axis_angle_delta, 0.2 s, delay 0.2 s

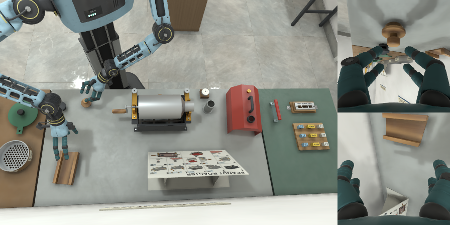R 423 -399 1021, 47 -22 -85, -73 45 -52, 112, tips 19 -76 126, 19 75 126, -19 75 126, -19 -76 126. L 193 -225 904, -2 -77 -64, 100 -2 0, 38, tips 19 27 131, 19 -27 132, -19 -27 131, -19 27 131. Base. Camera 803 -208 2026, -25 25 -93, 55 83 8

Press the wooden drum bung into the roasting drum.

right position: 0.0 0.2 0.0; thumb: 0.0 0.0 0.0; index: 0.0 0.0 0.0; middle: 0.0 0.0 0.0; ring: 0.0 0.1 0.0
left position: -0.1 -0.5 -0.6; gripper: 3.8; index: 0.0 0.0 0.0; middle: 0.0 0.0 0.0; ring: 0.0 0.0 0.0
base: 0.0 0.0 0.0
